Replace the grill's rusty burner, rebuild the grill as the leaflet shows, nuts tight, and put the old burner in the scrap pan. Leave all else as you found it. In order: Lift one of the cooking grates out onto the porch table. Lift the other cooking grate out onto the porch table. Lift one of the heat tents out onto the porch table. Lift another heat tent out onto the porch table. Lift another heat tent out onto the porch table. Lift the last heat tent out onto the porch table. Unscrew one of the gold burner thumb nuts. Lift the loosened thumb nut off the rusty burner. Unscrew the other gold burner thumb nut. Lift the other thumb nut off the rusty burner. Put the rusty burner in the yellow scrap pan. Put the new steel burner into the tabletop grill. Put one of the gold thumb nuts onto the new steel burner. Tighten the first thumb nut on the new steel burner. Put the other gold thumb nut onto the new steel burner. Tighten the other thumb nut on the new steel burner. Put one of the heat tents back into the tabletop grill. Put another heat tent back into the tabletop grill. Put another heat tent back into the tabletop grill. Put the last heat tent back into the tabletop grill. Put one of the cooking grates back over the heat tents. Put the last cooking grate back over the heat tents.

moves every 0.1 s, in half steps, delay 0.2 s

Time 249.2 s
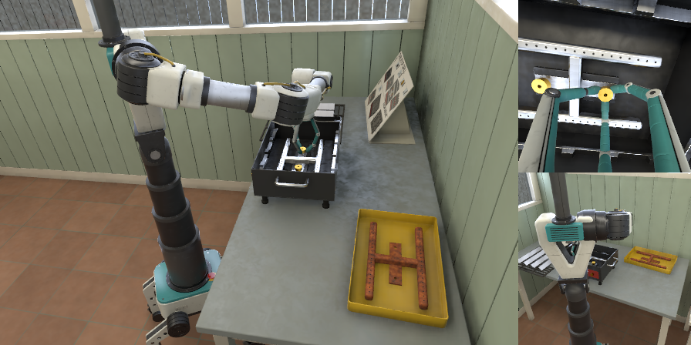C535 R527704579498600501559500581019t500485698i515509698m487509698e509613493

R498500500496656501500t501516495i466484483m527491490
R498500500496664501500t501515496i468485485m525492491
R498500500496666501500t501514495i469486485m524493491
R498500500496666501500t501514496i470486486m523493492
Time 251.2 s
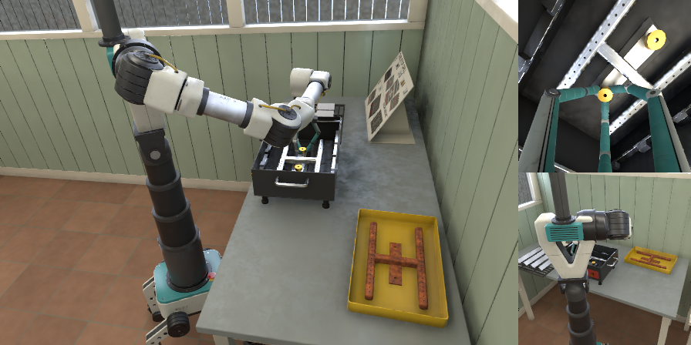C535 R527704579500600501401499515021t500484698i514509698m486509699e503628492

R496500501498666500500t501512497
R496500501498666500500t501512497
R496500501498644500500t501508498i480491492m516495495
R496500503498558500500t500502499i494497498m505498499
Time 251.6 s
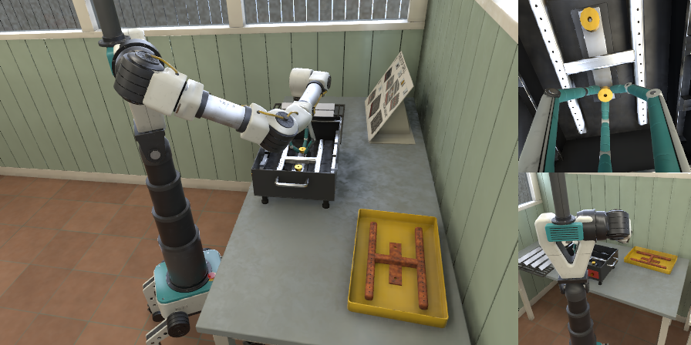C535 R527704579500600501449499586021t500484698i515509698m486510699e500633493

R496500503500462500500t500499500i500501500m499500500
R496500503500386500500t500499500i501500500m499500500
R496498501500350500500t500498500i501500500m499501500
R496498501500336500500t500498500i502500500m500502500
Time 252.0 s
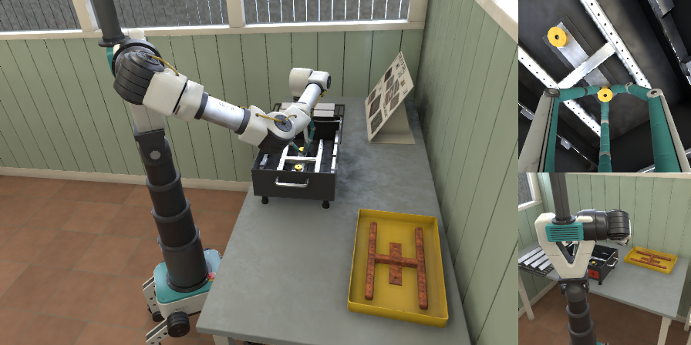C535 R527704579500600500475500597024t500482698i516511698m484509699e499635494

R498496502500332500500
R498496502500332500500
R498496500500332500500e513474496
R498496500500332500500t500499500i501500500m498500500
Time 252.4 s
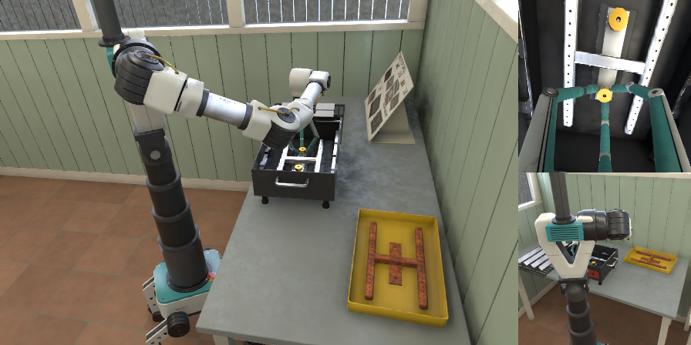C535 R526704579500600500411500545028t500480698i518511698m483512699e502630493

R498498500500332500500t500498501i502500501m497500500
R498498502500330500500t500498501
R498498502500330502500
R498498500500330502500t500499500
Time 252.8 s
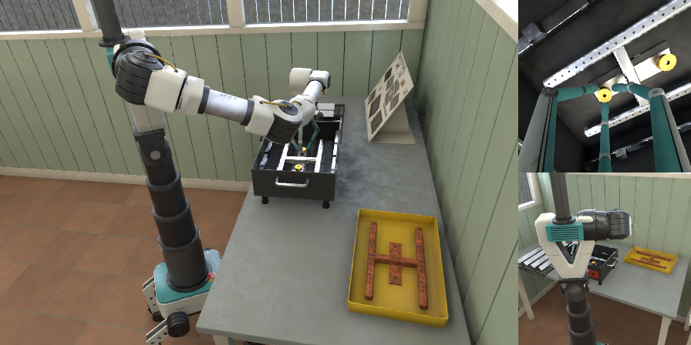C535 R527704579500600500409500458031t500479699i519511699m481512699e504626493

R496496501500332502500t500499500
R496496501502332500500t500499500
R498496500502332500500
R498498500502330500500
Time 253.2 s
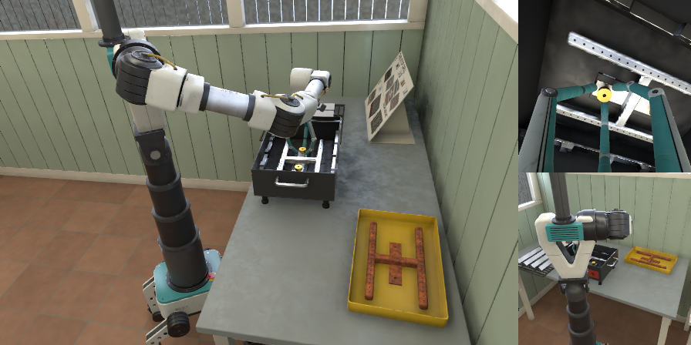C535 R526704579500600500476500403033t500477699i520511699m480512699e506621493

R498498502500330500500
R496498503500330500500
R498498502500332500500
R498496500500332500500
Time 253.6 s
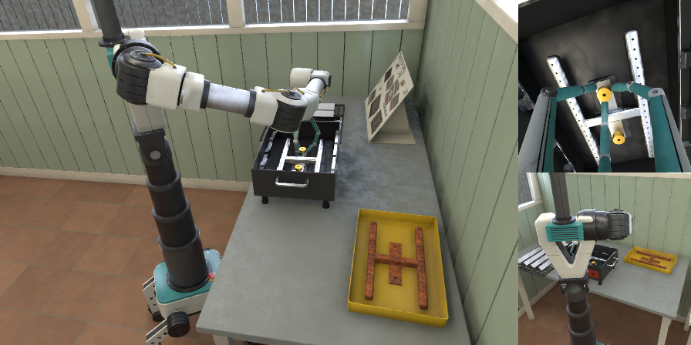C535 R527704579500600500561500421033t500477699i520511699m480512699e508617493

R498498500500332500500
R498496500500330500500
R496498501500330500500e504488501
R496498501500330500500
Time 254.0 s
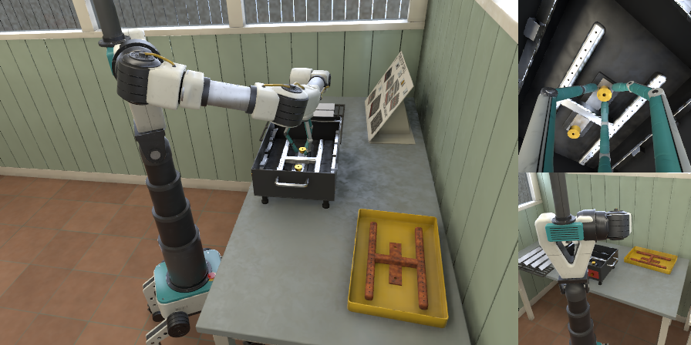C535 R527704579500600500600500498033t500477699i520511699m480512699e509614494

R496498501500342500500t500503500i497499500m502498500
R498496500500386500500t500509500i496498500m507496500
R498498500t500505500i496498500m504498500
R498498502500472500500t500505500i496498500m504498500
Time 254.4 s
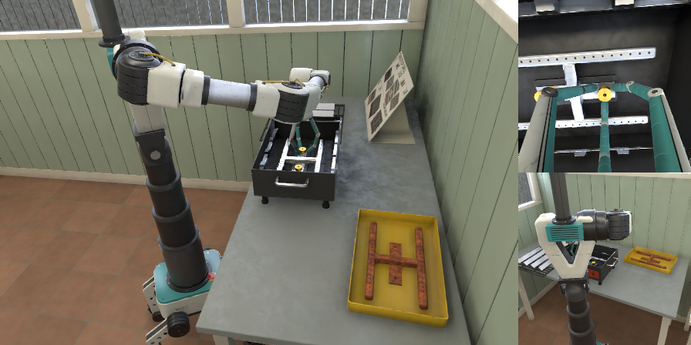C535 R526704579500600500565500576029t500479699i518511699m481511699e509612494

Rt500504498i495496498m505497498
Rt500511496i487491495m514493495
Rt500514495i484489493m518491493
Rm518492494
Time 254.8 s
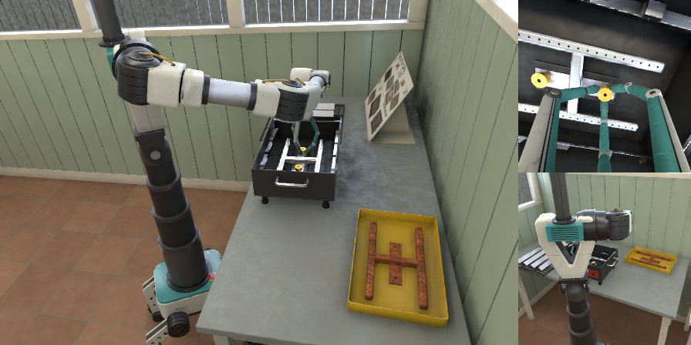C535 R527704579500600500550500587023t500483699i516510699m484508699e510611494

Rm517493494
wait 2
R496496503500550500500
R496498503500600500500
R496498503500642500500
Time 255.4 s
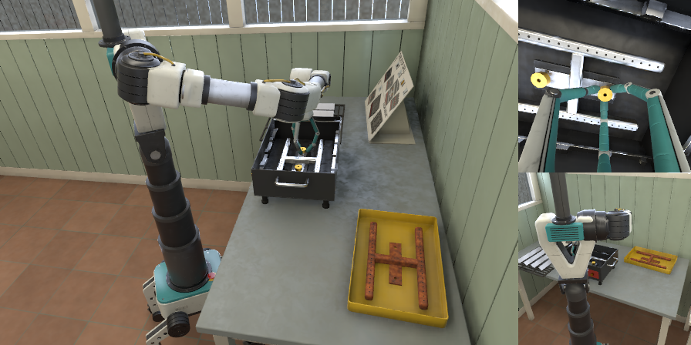C535 R527704579500600500550500587021t500484699i515509699m485507699e510611494

R496498503500660500500t500515495i481489493m519491493
R496496503500666500500t500517494i479488491m521490492
R498496502500670500500t500519493i477486490m523489490e493522497
R498496502500670500500
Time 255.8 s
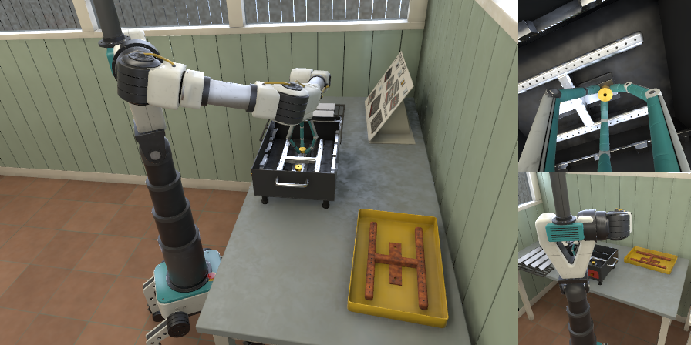C535 R526704579500600500594500534021t500484699i516509699m486508699e509613494

R498498502500670500500
R500496502498670500500i476486490
R500496502498670500500
R500496502498670498500
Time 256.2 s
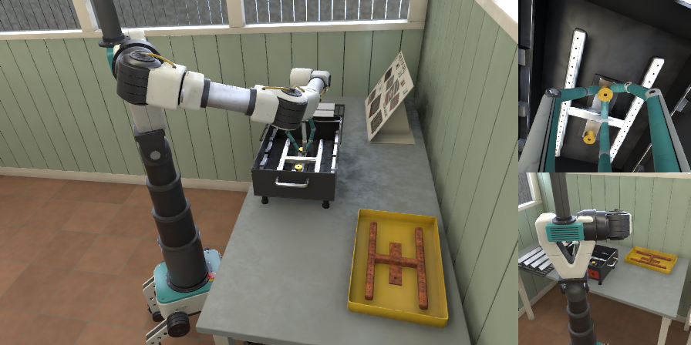C535 R526704579499600500585501448020t500484698i516509699m486508699e508616493

R500496502500670498500
R500498502500670498500e489528496
R500496500500670498500
R500496500500670500500
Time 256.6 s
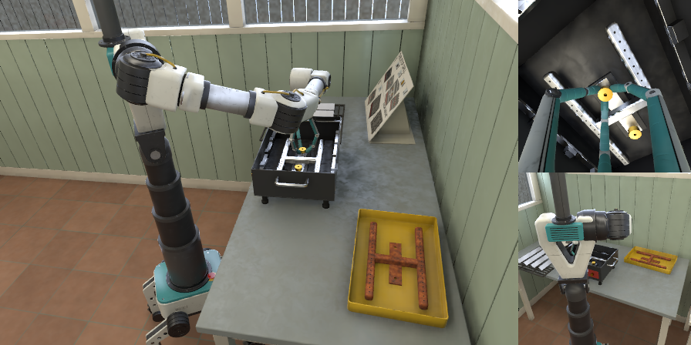C535 R526704580499600500512500401020t500484698i516509699m486508699e507619494

R500496500498670500500
R500496498498670500500
R498496498498670500500
R498498498500670498500t500518494i476487490m522487491
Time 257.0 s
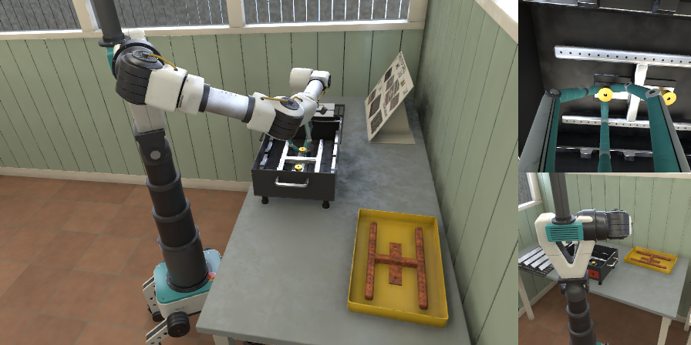C535 R526704580499600500430500429020t500484698i516509699m486508699e505623493

R498498498500668498500
R496496499500668500500
R496496499500668500500e483536505
R496496501500670500500
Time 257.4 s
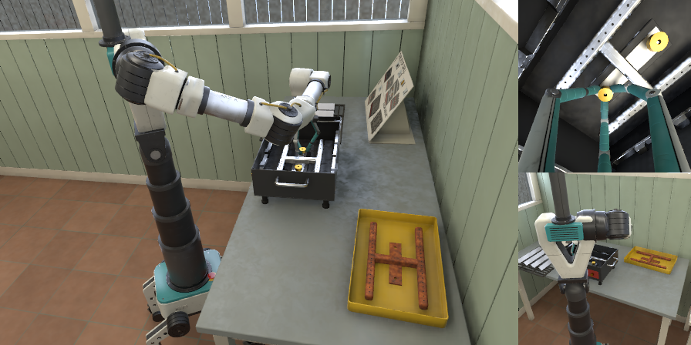C535 R527704580500600501401500511020t500484698i515509699m486508699e504627493

R496496501498670500500
R494498501498670500500
R494498501500652500500t500513496i482489493m518491494
R494496503500570500500t500504499i494496498m506497498
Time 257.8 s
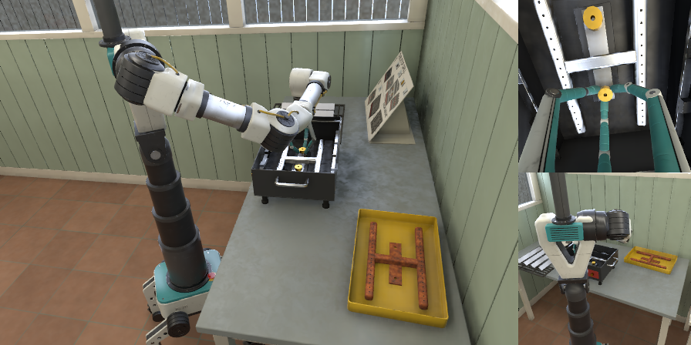C535 R527704579500600500446500584020t500484698i515509699m486508699e501632493

R494496503500472500500t500499500i500501500m499500500
R496496503500392500500t500499500i501501500m499500500
R496498503500352500500t500499500i502501500m499501500
R498498500500338500500t500499500i503501500m500502500
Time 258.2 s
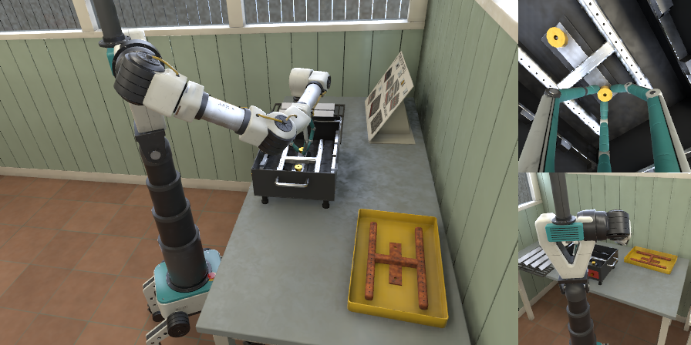C535 R527704579500600500477500597024t500482699i516510699m483507699e499635494

R498498500500334500500t500498500i503501500m499502500
R498498502500332500500t500498499i501501500
R498498500500332500500m498501500
R498498500500330500500t500498500i501500500m498501500
